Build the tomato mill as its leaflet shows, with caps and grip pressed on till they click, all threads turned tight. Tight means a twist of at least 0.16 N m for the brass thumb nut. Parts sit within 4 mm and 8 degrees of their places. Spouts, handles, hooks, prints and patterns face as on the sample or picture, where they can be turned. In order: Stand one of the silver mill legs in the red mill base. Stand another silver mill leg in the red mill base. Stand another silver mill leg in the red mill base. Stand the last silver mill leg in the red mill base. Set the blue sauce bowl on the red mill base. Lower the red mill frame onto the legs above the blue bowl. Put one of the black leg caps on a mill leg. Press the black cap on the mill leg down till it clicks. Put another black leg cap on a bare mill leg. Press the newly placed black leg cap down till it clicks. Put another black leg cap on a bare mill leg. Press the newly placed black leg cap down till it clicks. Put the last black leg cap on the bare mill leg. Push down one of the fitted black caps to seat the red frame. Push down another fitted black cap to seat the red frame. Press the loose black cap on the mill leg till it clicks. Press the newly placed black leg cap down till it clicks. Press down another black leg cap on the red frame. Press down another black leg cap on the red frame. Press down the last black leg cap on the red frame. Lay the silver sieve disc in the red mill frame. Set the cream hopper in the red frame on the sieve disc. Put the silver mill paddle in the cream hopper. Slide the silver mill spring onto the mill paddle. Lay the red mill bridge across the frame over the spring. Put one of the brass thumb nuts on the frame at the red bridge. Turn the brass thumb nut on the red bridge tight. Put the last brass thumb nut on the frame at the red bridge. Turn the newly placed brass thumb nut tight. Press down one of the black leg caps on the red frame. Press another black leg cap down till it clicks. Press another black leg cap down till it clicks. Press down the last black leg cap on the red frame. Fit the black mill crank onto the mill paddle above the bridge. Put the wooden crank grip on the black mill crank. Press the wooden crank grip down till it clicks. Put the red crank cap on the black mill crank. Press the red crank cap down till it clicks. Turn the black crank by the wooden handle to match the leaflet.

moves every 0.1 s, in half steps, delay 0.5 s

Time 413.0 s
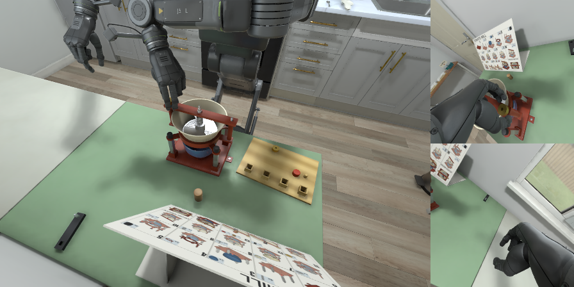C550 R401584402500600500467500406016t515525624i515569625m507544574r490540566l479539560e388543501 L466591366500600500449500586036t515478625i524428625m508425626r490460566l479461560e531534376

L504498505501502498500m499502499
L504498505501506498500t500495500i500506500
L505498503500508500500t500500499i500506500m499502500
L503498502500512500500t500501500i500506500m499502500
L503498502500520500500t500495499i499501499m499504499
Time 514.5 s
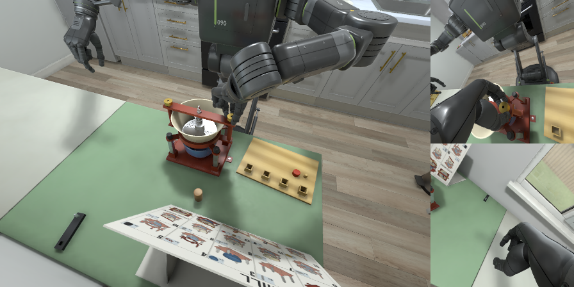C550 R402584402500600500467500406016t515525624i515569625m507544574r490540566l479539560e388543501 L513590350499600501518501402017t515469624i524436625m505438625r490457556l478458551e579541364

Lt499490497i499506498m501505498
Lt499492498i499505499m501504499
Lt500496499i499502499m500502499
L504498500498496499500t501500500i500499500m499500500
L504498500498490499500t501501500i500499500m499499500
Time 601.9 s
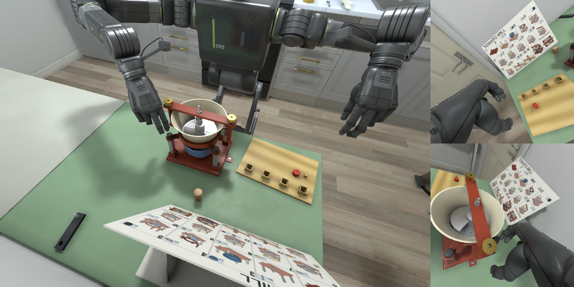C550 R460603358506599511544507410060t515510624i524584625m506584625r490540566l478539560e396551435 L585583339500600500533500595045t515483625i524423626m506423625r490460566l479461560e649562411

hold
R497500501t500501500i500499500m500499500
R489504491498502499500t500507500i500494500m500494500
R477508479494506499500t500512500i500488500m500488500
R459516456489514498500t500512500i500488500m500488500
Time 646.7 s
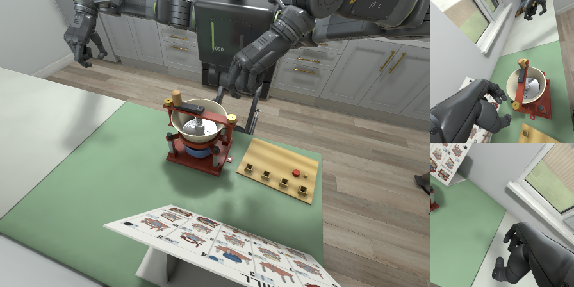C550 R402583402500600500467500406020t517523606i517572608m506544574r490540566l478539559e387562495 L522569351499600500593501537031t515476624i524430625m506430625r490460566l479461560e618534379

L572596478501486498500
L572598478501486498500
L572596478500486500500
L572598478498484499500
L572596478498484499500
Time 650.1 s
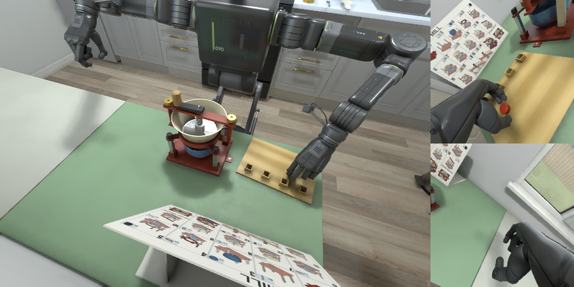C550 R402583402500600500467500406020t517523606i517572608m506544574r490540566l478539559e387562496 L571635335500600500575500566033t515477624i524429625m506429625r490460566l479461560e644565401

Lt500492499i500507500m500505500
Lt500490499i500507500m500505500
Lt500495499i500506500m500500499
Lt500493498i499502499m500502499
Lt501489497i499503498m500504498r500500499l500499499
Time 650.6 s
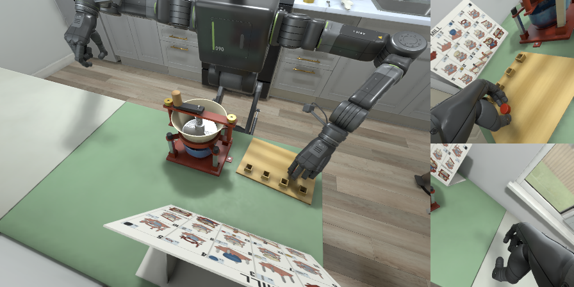C550 R402582402500600500467500406020t517523606i517572608m506544574r490540566l478539559e387562495 L571635335500600500575500566023t515474625i524435626m506438625r490460566l479461560e644565401

Lt501484496i498505498m500506498r500500497l501500497
Lt501482496i499506498m500506498
Lr500500497l501499497
Li499507498r500500497l501499497
Lr500500497
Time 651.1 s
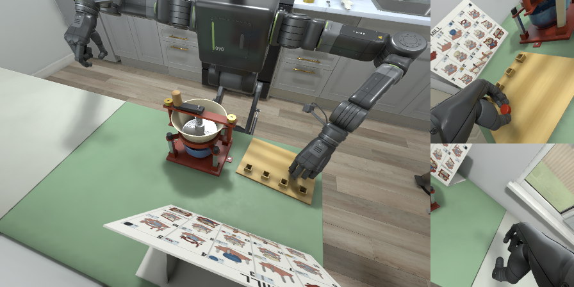C550 R402583402500600500467500406020t517523606i517572608m506544574r490540566l478539559e387562496 L571635335500600500575500566018t515474625i524441626m506440625r490460566l479461560e644565401

hold
Lm500507497r500500497l500500498
hold
L500498500
L500486500r500499498l500499498
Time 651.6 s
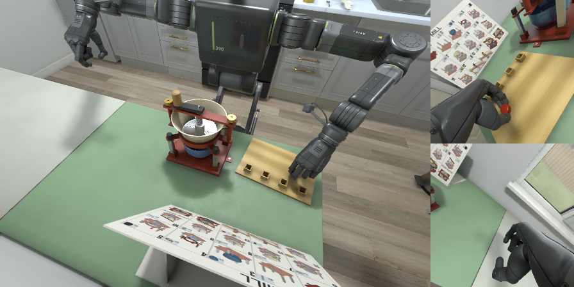C550 R402582402500600500467500406020t517523606i517572608m506544574r490540566l478539559e387562496 L571635335500600500575500566016t515472625i524441626m506440626r490460562l479460555e644565401

L498470499
L487444502500498500500
L473426510500494500500t502485495r499499499l500499499
L454412514500490500500
Re500502500 L440408518500486500500e486474477
L430404519500484500500t502485496r500499499e478464466
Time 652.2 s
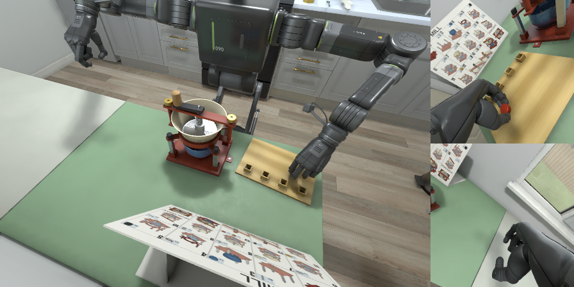C550 R402583402500600500467500406020t517523606i517572608m506544574r490540566l478539559e387562496 L571635335500600500575500566016t514472625i524441626m507440626r491460558l479460553e644565401

L429404521500484500500
L429406521500484500500
L429404521500484500500
L429404521500484500500e452438452
L428404522502484501500
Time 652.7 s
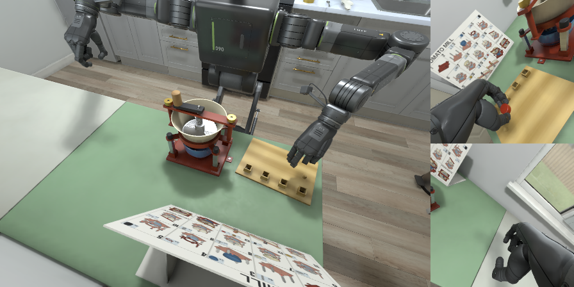C550 R402582402500600500467500406020t517523606i517572608m506544574r490540566l478539559e387562495 L564618337500600500571500570016t515472625i524441626m507440626r490458557l478458551e644562400

L426410523502482501500
L420416524500482500500
L409442527500482500500
L398470530500484500500e402432453
L390490532502484501500e391436456
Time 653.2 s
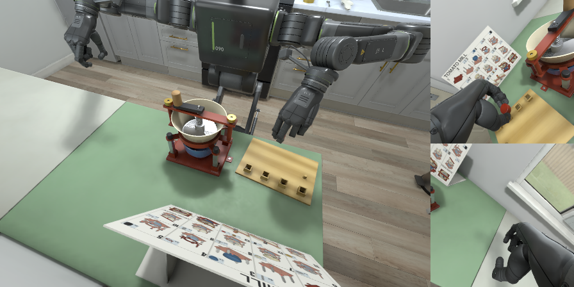C550 R402583402500600500467500406020t517523606i517572608m506544574r490540566l478539559e387562495 L547595342500600499561500579016t515472625i524441626m507441626r490458556l478458551e635551390

L387496532499484502500e381440461
L389498533499484502500e375450467
L391500535499484502500e372456477
L396502533502484501500
L405506529500486500500
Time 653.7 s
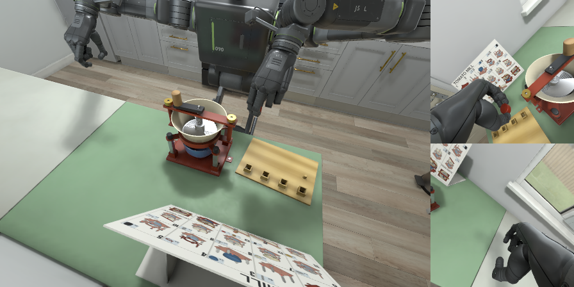C550 R402583402500600500467500406020t517523606i517572608m506544574r490540566l478539559e387562495 L526579348500600500549500587016t515472625i524441626m507441626r490458556l478458551e617534379

L434514521500490500500
L466522510
L491516504
hold
L503498502499500502500
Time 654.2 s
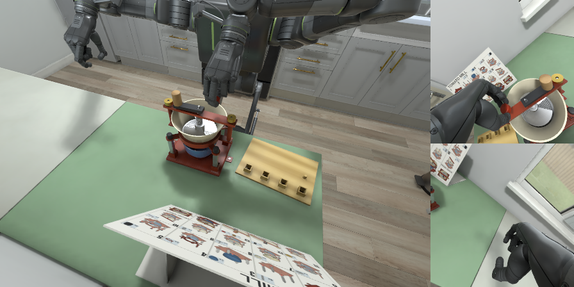C550 R402583402500600500467500406020t517523606i517572608m506544574r490540566l478539559e387562495 L499579356500600500537500593016t515472625i524441626m507441626r490458556l478458551e587522371

hold
hold
L504502500500500504500t503485496m499507497r500499500
L506506501499500506500
L509510501498500508500
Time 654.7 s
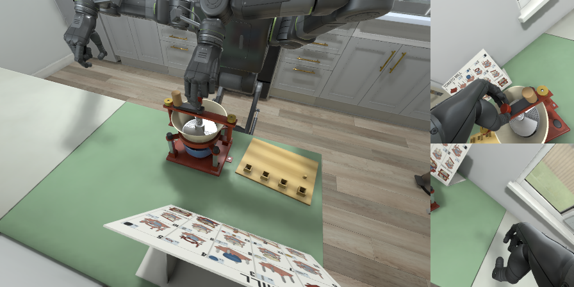C550 R402583402500600500467500406020t517523606i517572608m506544574r490540566l478539559e386562495 L489582359501600500533500594016t515472625i524441626m507441626r490458556l478458551e576522370

L506512501498500508500
L504512500
L503512502
hold
L502504501
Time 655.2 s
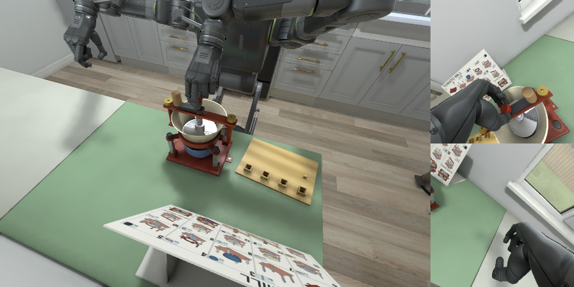C550 R402583402500600500467500406020t517523606i517572608m506544574r490540566l478539559e387562495 L489583359498600499533501595016t516472625i524441626m506441625r490457556l478458551e577522370

Le499496502
hold
Lt501485497i498508497m500506498
hold
hold
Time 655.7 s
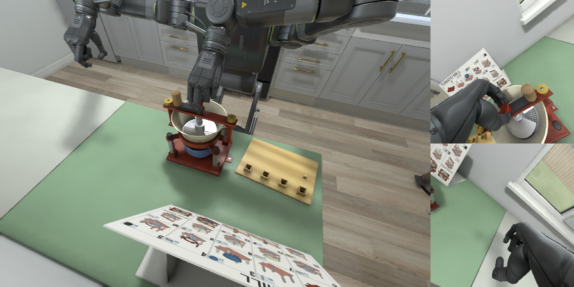C550 R402583402500600500467500405020t517523606i517572608m506544574r490540566l478539559e387562495 L490586359495600498533503594016t516472625i524441626m506441625r490457556l478458551e578524369

hold
L505498503
hold
hold
Lt500486496
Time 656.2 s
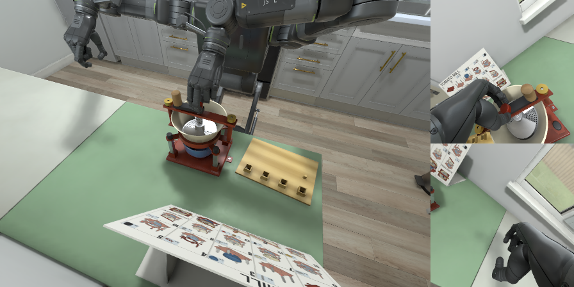C550 R402583402500600500467500406020t517523606i517572608m506544574r490540566l478539559e386562495 L490586358495600498533503594016t516472625i524441626m506441626r490457556l478458551e578524369

hold
hold
Lt500493499i499504499m500503499
Lt501500500i500500501m500501500
Lt501501500i500499500m500499500
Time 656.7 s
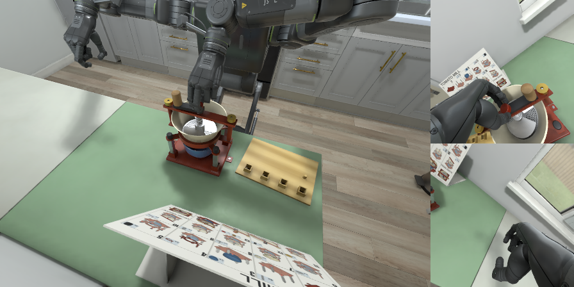C550 R402583402500600500467500406020t517523606i517572608m506544574r490540566l478539559e386562495 L490586359495600498533503594016t516471625i524440626m506441626r490457556l478458551e578524369

Lt500502500i500499500m500498500
Lt500502500i500498499
Lt500503500i500497500m500497500
Lt500506499i500490499m500491499r500502503l500501503
Lt499510499i499487499m500487499r500503504
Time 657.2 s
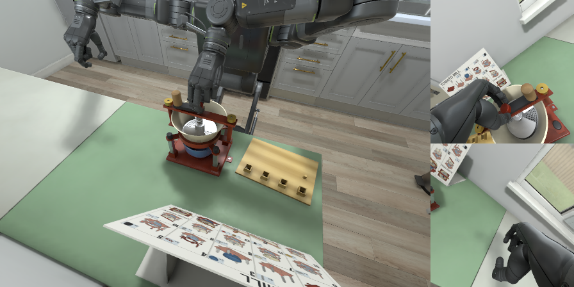C550 R402583402500600500467500406020t517523606i517572608m506544574r490540566l478539559e386562495 L490586359495600498533503594018t516473625i524439627m506440626r490457556l478458551e578524369

Li499488499m500487499r500502506l501502506
Lt499505500m500492500
Lt500501500r500500503l500500503
Lr500500502l500500502
L503490502r500500502l500500502
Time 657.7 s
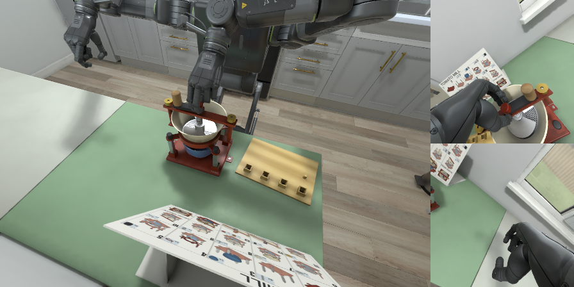C550 R402583402500600500467500406020t517523606i517572608m506544574r490540566l478539559e386562495 L490586359495600498533503595029t516477625i524433626m506433626r490458558l478459552e578524369

L502476501501500498500r500500502l500501502
L508468507500500496500r500500502
L514468520501500494500
L520478533501500494500
L522488537501500494500
L518494527e504486509
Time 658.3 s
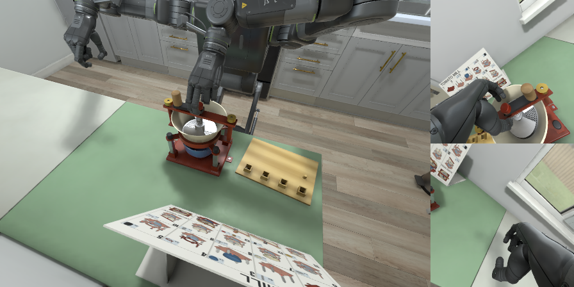C550 R402583402500600500467500406020t517523606i517572608m506544574r490540566l478539559e386562495 L490586359495600498533503594045t515484625i523423625m506423625r490460564l479460558e578524369

L510498515501500498500e500488507
L504498505e500494504
hold
L503498499
L503498499
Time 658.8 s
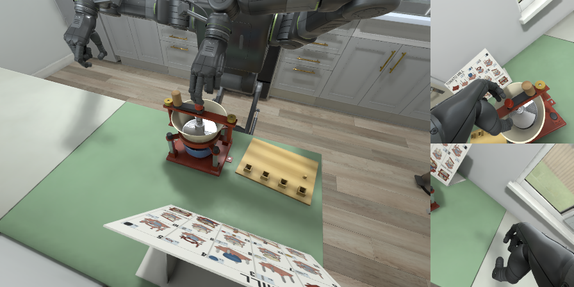C550 R402583402500600500467500406020t517523606i517572608m506544574r490540566l478539559e386562495 L493581363499600499532501595045t515484625i523423625m506423625r490460566l478461559e579520371

L504508500
L503516502
L504520500500502500500
L504518500
L504516500
